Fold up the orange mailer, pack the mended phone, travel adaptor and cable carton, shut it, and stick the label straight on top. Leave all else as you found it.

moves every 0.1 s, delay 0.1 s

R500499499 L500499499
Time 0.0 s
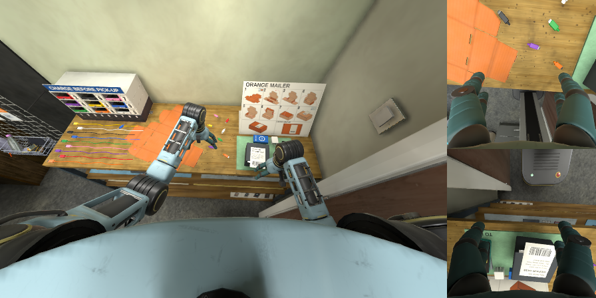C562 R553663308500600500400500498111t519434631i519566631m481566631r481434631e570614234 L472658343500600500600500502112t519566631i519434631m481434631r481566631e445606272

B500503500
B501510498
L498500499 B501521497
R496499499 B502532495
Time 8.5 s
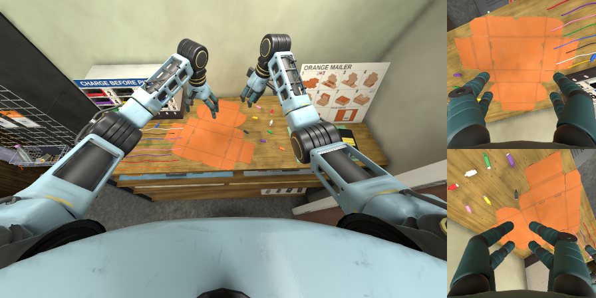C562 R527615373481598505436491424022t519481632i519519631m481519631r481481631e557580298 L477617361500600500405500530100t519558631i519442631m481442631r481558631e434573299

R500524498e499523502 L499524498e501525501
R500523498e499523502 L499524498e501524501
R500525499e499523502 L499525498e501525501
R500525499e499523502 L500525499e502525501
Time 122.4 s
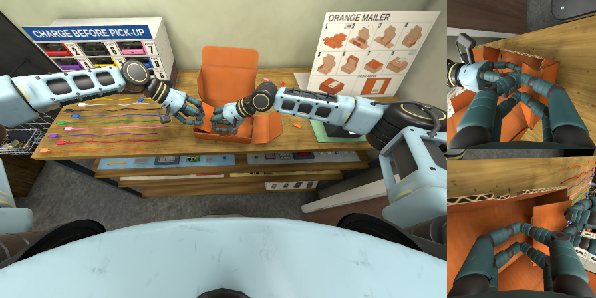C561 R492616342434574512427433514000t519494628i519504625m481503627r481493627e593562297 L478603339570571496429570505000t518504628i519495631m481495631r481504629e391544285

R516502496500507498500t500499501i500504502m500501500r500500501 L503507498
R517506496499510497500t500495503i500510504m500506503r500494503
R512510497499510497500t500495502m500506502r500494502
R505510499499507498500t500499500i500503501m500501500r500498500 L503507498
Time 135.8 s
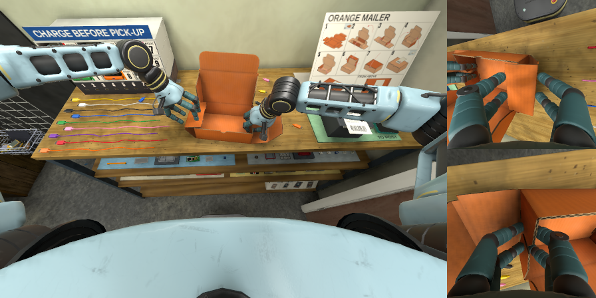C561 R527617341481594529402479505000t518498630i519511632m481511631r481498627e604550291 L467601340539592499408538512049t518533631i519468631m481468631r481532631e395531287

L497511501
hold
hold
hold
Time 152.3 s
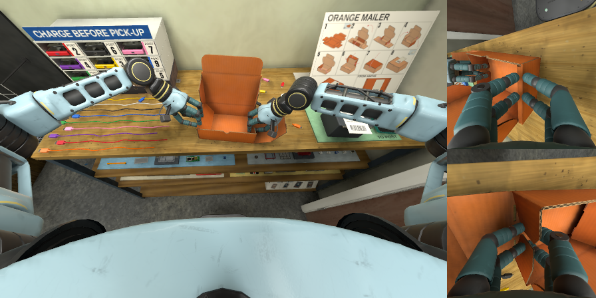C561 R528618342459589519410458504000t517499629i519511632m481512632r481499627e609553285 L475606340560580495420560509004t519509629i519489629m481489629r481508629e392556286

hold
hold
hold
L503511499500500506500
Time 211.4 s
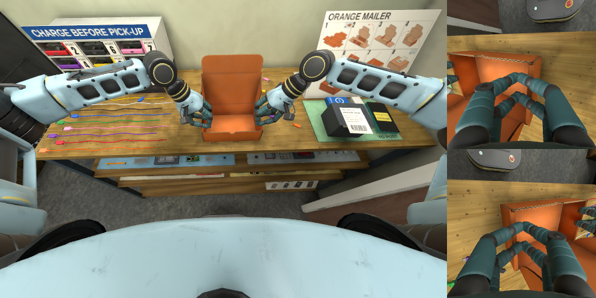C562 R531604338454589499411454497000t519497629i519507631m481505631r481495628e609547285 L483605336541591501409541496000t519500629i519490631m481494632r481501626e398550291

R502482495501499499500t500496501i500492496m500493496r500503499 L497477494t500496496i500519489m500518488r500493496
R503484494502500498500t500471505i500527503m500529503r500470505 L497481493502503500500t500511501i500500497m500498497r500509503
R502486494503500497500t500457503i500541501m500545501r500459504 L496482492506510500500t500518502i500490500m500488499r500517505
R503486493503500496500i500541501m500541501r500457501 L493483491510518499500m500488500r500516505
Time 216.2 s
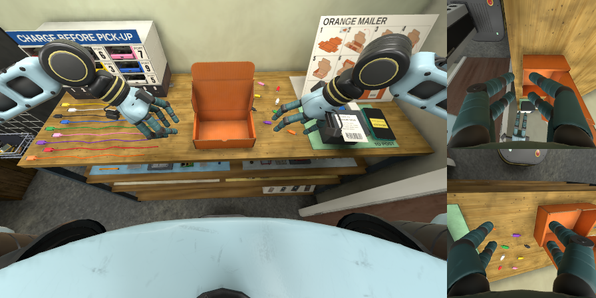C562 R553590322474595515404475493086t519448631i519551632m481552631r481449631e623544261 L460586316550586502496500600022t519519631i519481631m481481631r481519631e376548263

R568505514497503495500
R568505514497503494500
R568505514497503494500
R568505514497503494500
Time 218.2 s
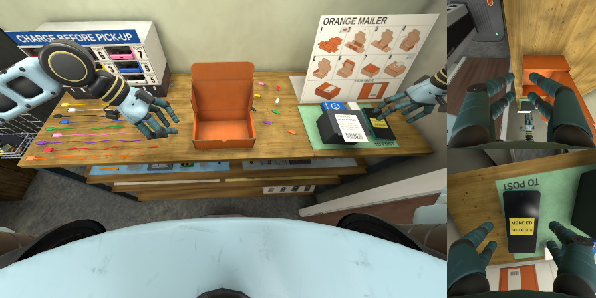C562 R655605344499600500401499510086t519448631i519551632m481552631r481449631e614547279 L460586316550587502496500600022t519519631i519481631m481481631r481519631e376548262

hold
hold
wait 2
R498498498
hold
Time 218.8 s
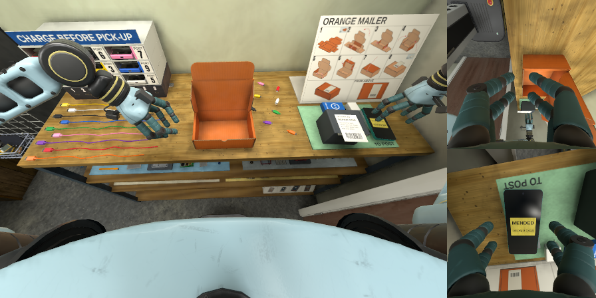C562 R655606344500600500400500510086t519448631i519551632m481552631r481449631e614547279 L460586316550586502496500600022t519519631i519481631m481481631r481519631e376548263

hold
hold
R497510496
R496521493500501500500
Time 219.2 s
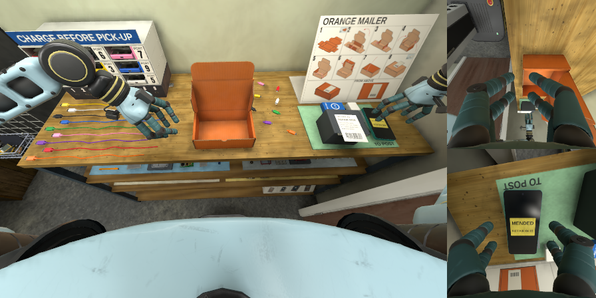C562 R655605344500600500400500510086t519448631i519551632m481552631r481449631e614547278 L460586316550586502496500600022t519519631i519481631m481481631r481519631e376548263

R496528493
R498527495
R499522498
R499516499
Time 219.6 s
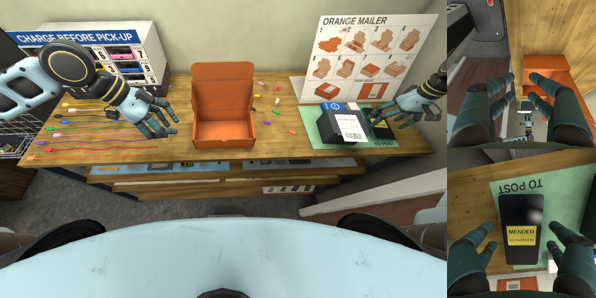C562 R654613342500600500401500511086t519448631i519551632m481552631r481449631e616550276 L460586316550586502496500600022t519519631i519481631m481481631r481519631e376548263

hold
hold
hold
Rt500507500i500495500m500494500r500505500
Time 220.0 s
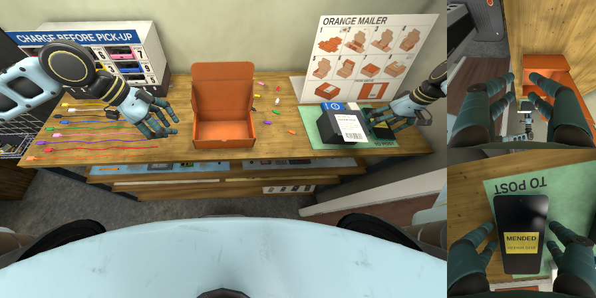C562 R654618342500600500401500511086t519448631i519551632m481552631r481449631e615552277 L460586316550586502496500600022t519519631i519481631m481481631r481519631e376548263

Rt500513500i500489500m500488500r500511500
Rt500512500m500488500r500511500
Rt500505500i500491500m500495500r500504500
Rt500501500i500499500m500498500
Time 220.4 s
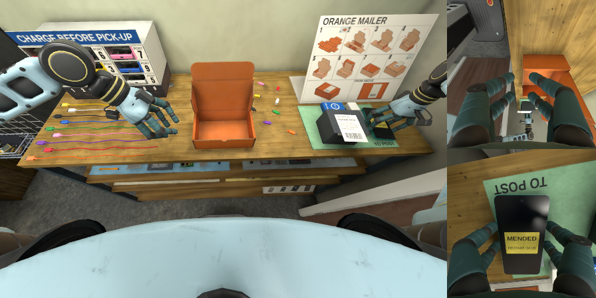C562 R654618342500600500401500511070t519458631i519544632m481544631r481457631e615552277 L460586316550586502496500600022t519519631i519481631m481481631r481519631e376548263

Rt500509500i500488500m500486500r500512500
Rt500518498i500476497m500474497r500525497
Rt500523496i500467494m500466494r500533494
Rt500522497
Rr500531494
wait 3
R499496499
R499490499
R499476499
R498461498
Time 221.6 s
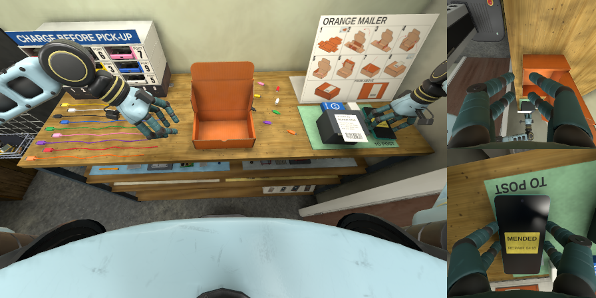C562 R654616342500600500401500511068t519459631i519544631m481543631r481458631e615551276 L460586316550587502496500600022t519519631i519481631m481481631r481519631e376548263

R497445498
R492436497e503476493
R478441494500505500500
R460453490500510500500
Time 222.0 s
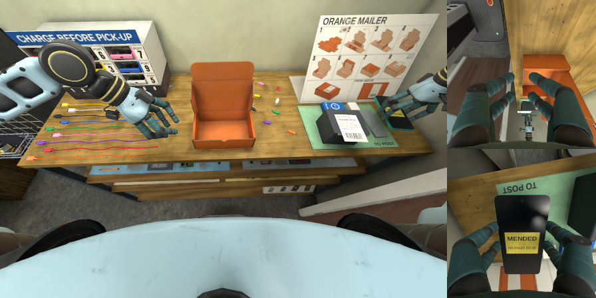C562 R653599342500600500401500511068t519459631i519544631m481543631r481458631e617546274 L460586316550587502496500600022t519519631i519481631m481481631r481519631e376548263

R444473487500515500500
R435488485500517501500
R430499484500518501500
R428504483500518501500
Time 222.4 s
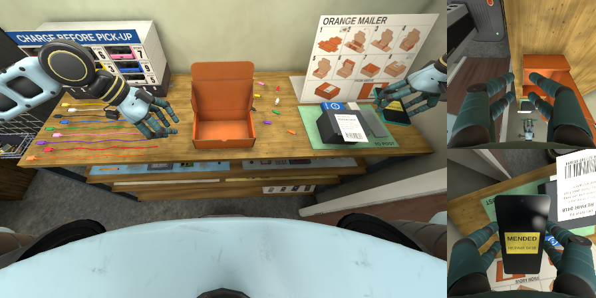C562 R635590339501600500404501527068t519459631i519544631m481543631r481458631e622543264 L460586316550586502496500600022t519519631i519481631m481481631r481519631e376548263

R427506483500518501500
R427506483500518502500
R427506483499518502500
R428506484499518502500
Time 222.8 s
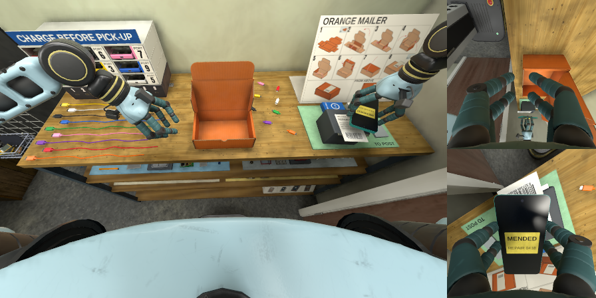C562 R611592333501600501412501547068t519459631i519544631m481543631r481458631e624545258 L460586316550587502496500600022t519519631i519481631m481481631r481519631e376548263

R428506484500518501500e496497509
R428506484500518501500e496496513
R427505483500518501500e494495518
R427505483500518502500
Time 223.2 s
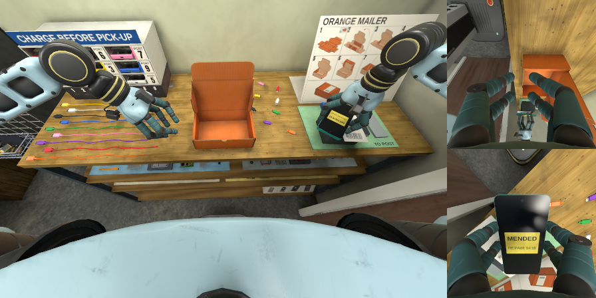C562 R588594328502600501423501564068t519459631i519544631m481543631r481458631e623544260 L460586316550587502496500600022t519519631i519481631m481481631r481519631e376548263

R428506483500518502500
R428506483499518502500
R428506483499518501500
R428506484500518501500
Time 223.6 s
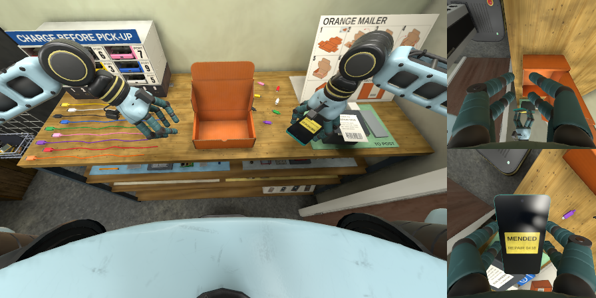C562 R564596323501600500438500579068t519459631i519544631m481543631r481458631e620543269 L460586316550587502496500600022t519519631i519481631m481481631r481519631e376548263

R428506484500519501500e469495545
R427505484500519501500e464493546
R427504486500518502500e458493546
R427503490500518501500e451495546
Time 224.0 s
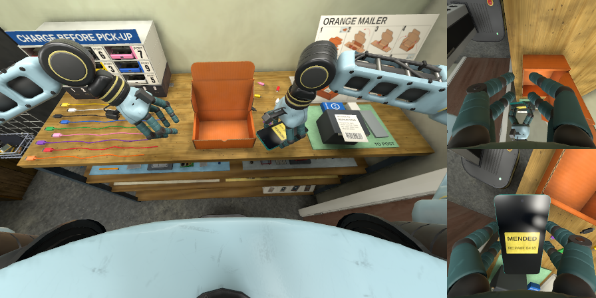C562 R540598319501600500457500590068t519459631i519544631m481543631r481458631e611542283 L460586316550587502496500600022t519519631i519481631m481481631r481519631e376548263

R428502498500518501500e443495544
R429502507500518501500
R433502521500518501500
R439503532500518502500
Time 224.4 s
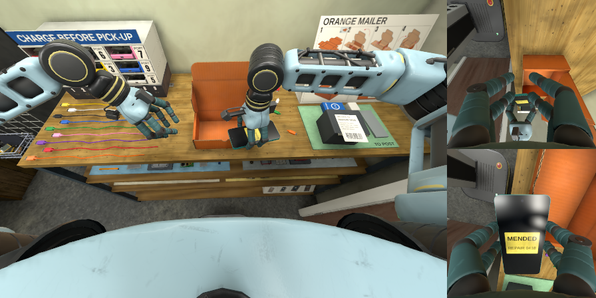C562 R517599319501600500476500597068t519459631i519544631m481543631r481458631e593540298 L460586316550587502496500600022t519519631i519481631m481481631r481519631e377548263

R451503534500516502500
R463502530501513502500
R478501519501508501500 L501499498
R489500509 L501499498
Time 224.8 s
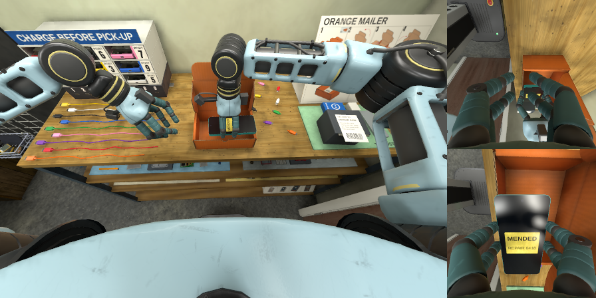C562 R501600330501600499494501600068t519459631i519544631m481543631r481458631e575541306 L460586315550586502496500600022t519519631i519481631m481481631r481519631e377548262

hold
hold
hold
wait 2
R502499499
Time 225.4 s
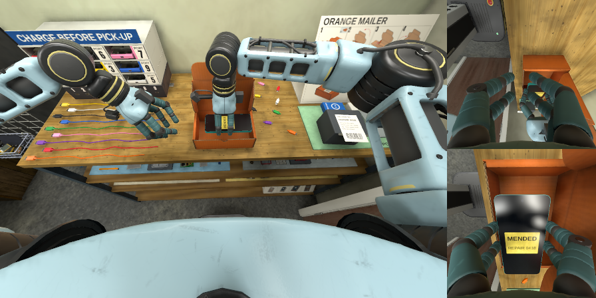C562 R499600331500600500496500600068t519459631i519544631m481543631r481458631e572541306 L460586315550586502496500600022t519519631i519481631m481481631r481519631e377548262

R503500499 L502499499
hold
hold
R501499499
hold
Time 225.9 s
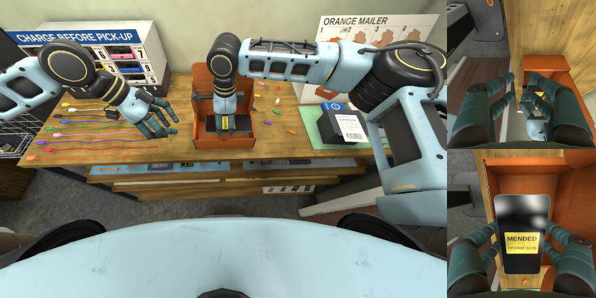C562 R500600331500600500496500600068t519459631i519544631m481543631r481458631e572541306 L460586316550586502496500600022t519519631i519481631m481481631r481519631e377548263

hold
R501510506500499500500
R501521512500498500500
R501533512e493514502
R501538507e494515502
R501536502
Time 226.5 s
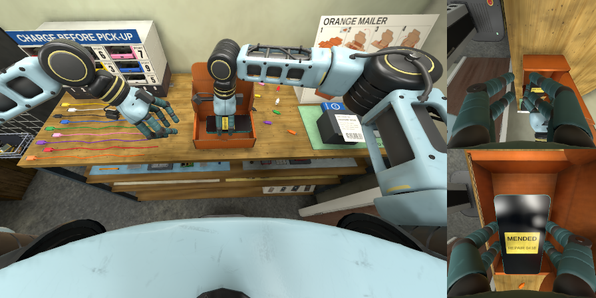C562 R500606335500600499494501600068t519459631i519544631m481543631r481458631e571544307 L460586316550586502496500600022t519519631i519481631m481481631r481519631e377548263

R501530499 L501499498
R501521498
R501515498t500516499i500475497m500475497r500523497
Rt500505500i500492500m500491500r500508500
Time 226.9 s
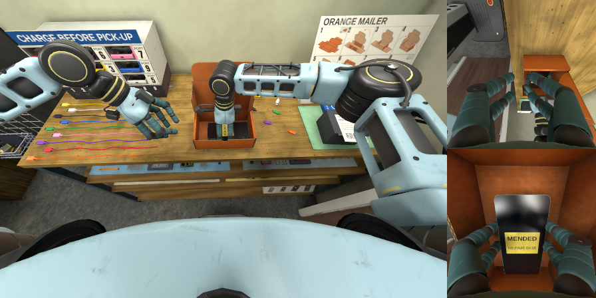C562 R500618335500600500494500600068t519459631i519544631m481543631r481458631e569549307 L460586315550586502496500600022t519519631i519481631m481481631r481519631e377548262

Rt500499500i500501500m500501500r500499500
Rt500497500i500503500m500503500r500497500
R501500499t500495500i500505500m500505500r500495500
Rt500489500i500511500m500510500r500490500
